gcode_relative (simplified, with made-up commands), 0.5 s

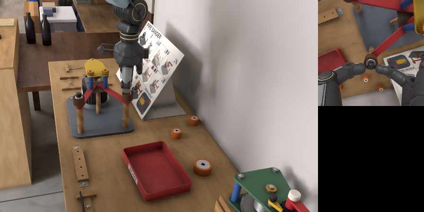R 635 -212 1013, 0 0 -100, 86 51 0, 21, tips 0 -24 158, 30 122 160, 0 20 160, -30 123 157. Camera -220 -833 1572, 75 43 -51, 53 -84 7

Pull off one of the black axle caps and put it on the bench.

G91 G1 X0.3 Y0.0 Z-11.4 A0.0 B0.0 C0.0 S25.4
M100 (index) 0.0 1.5 -0.9
M100 (middle) 0.0 1.3 -0.2
